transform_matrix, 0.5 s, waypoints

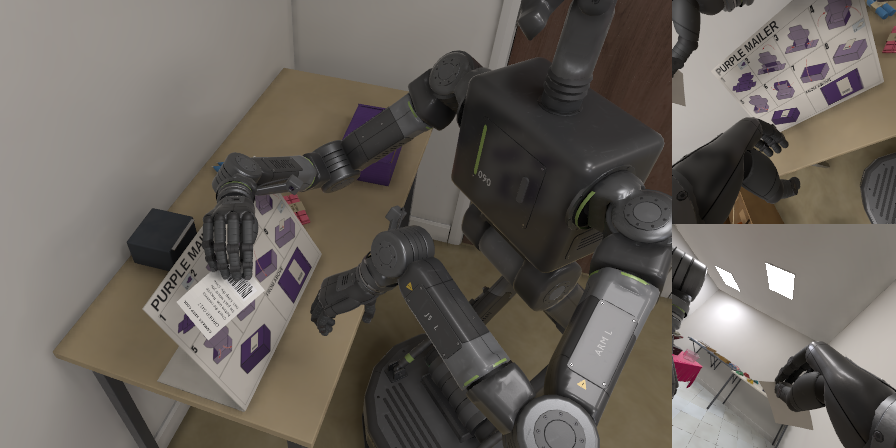R 542 -19 1133, 31 83 -46, 15 44 89, 0, tips 16 42 123, 21 53 125, 4 54 125, -12 53 121, -28 52 109. L 382 24 974, -12 6 -99, -81 57 14, 47, tips 15 -16 124, 21 -78 126, 4 -77 125, -12 -79 122, -27 -80 109. Base. Camera 653 507 1769, -32 -62 -71, -90 44 1
right matrix: -0.940 0.153 0.306 0.542 0.342 0.439 0.831 -0.019 -0.007 0.886 -0.464 1.133; gripper: 0.000; thumb: 0.016 0.042 0.123; index: 0.021 0.053 0.125; middle: 0.004 0.054 0.125; ring: -0.012 0.053 0.121; little: -0.028 0.052 0.109
left matrix: -0.574 -0.809 -0.125 0.382 -0.819 0.571 0.063 0.024 0.020 0.138 -0.990 0.974; gripper: 0.047; thumb: 0.015 -0.016 0.124; index: 0.021 -0.078 0.126; middle: 0.004 -0.077 0.125; ring: -0.012 -0.079 0.122; little: -0.027 -0.080 0.109
base: 0.000 0.000 0.000

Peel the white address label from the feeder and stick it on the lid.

right matrix: -0.939 0.155 0.306 0.543 0.343 0.439 0.830 -0.020 -0.006 0.885 -0.466 1.131; thumb: 0.017 0.048 0.121; index: 0.020 0.048 0.123; middle: 0.004 0.051 0.123; ring: -0.013 0.052 0.121
left gripper: 0.046; thumb: 0.014 -0.016 0.124; middle: 0.004 -0.078 0.125; ring: -0.012 -0.078 0.122
